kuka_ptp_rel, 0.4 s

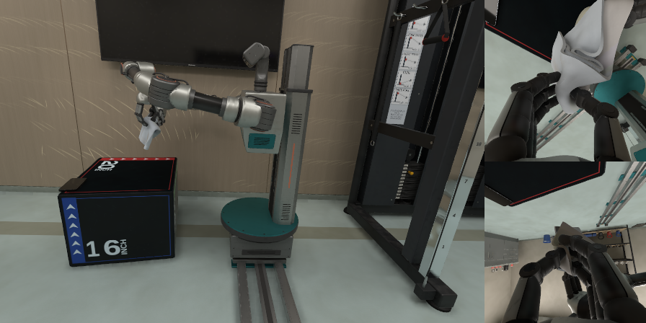R joints 84 49 -86 89 -50 52 33, 607 -106 707, 11 81 -57, -99 14 0, 0, tips 0 -7 146, 23 -1 145, 0 11 148, -23 0 145. L joints 101 12 -83 67 -84 102 -90, 586 23 741, 0 0 -100, -83 -56 0, 16, tips 0 16 145, 23 -15 147, 0 -17 147, -23 -15 147. Torso joints 308. Base. Camera 203 1261 944, -7 -95 -29, -100 5 6

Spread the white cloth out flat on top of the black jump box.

R: PTP_REL {A1 3.84, A2 -1.45, A3 0.58, A4 0.15, A5 -0.28, A6 1.51, A7 4.49}
R: GRIP(0.0)
L: PTP_REL {A1 -1.01, A2 2.57, A3 -0.18, A4 3.14, A5 -0.39, A6 -0.67, A7 0.41}
L: GRIP(12.7)
